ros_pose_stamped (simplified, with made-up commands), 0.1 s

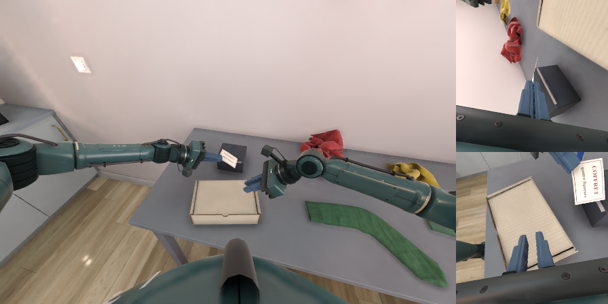R 440 -48 125, 14 69 -71, 98 -19 2, 14. L 559 62 134, 32 -85 -41, 7 46 -89, 0. Base. Head 3 42. Camera 113 4 570, 74 4 -67, 5 -100 0
right_pose: {position: {x: 0.4403, y: -0.0478, z: 0.1247}, orientation: {x: -0.709, y: -0.592, z: -0.299, w: 0.239}}
right_gripper: {position: 0.0143}
left_pose: {position: {x: 0.5592, y: 0.0622, z: 0.1344}, orientation: {x: -0.056, y: 0.838, z: -0.519, w: 0.159}}
left_gripper: {position: 0.0002}
base: {forward: 0.0000, left: 0.0000, turn_left: 0.000}
head: {pan: 0.048, tilt: 0.733}

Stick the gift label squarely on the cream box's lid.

right_pose: {position: {x: 0.4401, y: -0.0479, z: 0.1247}, orientation: {x: -0.710, y: -0.592, z: -0.299, w: 0.238}}
left_pose: {position: {x: 0.5101, y: 0.0634, z: 0.1357}, orientation: {x: -0.090, y: 0.839, z: -0.514, w: 0.153}}
left_gripper: {position: 0.0035}
base: {forward: -0.0001, left: 0.0000, turn_left: 0.000}
head: {pan: 0.050, tilt: 0.733}
